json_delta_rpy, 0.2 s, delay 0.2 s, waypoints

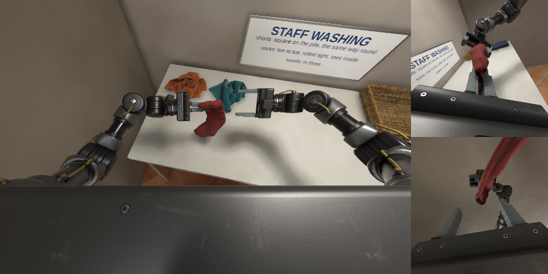R 509 -133 331, 0 100 0, -70 0 -71, 75. L 506 -9 311, 0 -100 0, -85 0 -52, 6. Base. Head 0 63. Camera 113 -1 817, 45 0 -89, 0 -100 0

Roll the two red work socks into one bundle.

{"right": {"position": {"x": -1.0, "y": 17.2, "z": -11.1}, "rotation": {"roll": 0.2, "pitch": 0.2, "yaw": -0.1}}, "left": {"position": {"x": 0.0, "y": 0.5, "z": 0.2}, "rotation": {"roll": 0.0, "pitch": -6.1, "yaw": -0.3}, "grip": 0.05}, "head": {"pan": -0.1, "tilt": 0.0}}
